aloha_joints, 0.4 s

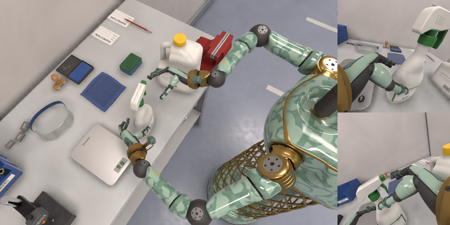R joints 95 8 82 94 -160 -62 166, 513 113 245, 45 81 -38, 87 -49 0, 78, tips 13 -7 104, 17 83 106, 3 86 105. L joints 54 60 118 74 126 29 -170, 527 230 122, 19 -83 -53, -98 -22 0, 70, tips 13 2 105, 18 -80 107, 4 -83 105. Torso joints 773. Camera 219 461 969, 26 -36 -90, -83 -55 -2
[0.950, 1.049, 2.062, 1.292, 2.200, 0.505, -2.963, 0.87, 0.013, 0.002, 0.105, 0.018, -0.080, 0.107, 0.004, -0.083, 0.105, 1.665, 0.142, 1.425, 1.635, -2.787, -1.082, 2.898, 0.97, 0.013, -0.007, 0.104, 0.017, 0.083, 0.106, 0.003, 0.086, 0.105, 0.773]

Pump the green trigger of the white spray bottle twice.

[0.942, 0.988, 2.015, 1.308, 2.152, 0.424, -2.925, 0.79, 0.013, -0.005, 0.105, 0.017, -0.087, 0.105, 0.004, -0.075, 0.105, 1.667, 0.140, 1.426, 1.633, -2.785, -1.083, 2.897, 0.98, 0.013, -0.007, 0.105, 0.018, 0.085, 0.106, 0.003, 0.086, 0.105, 0.773]
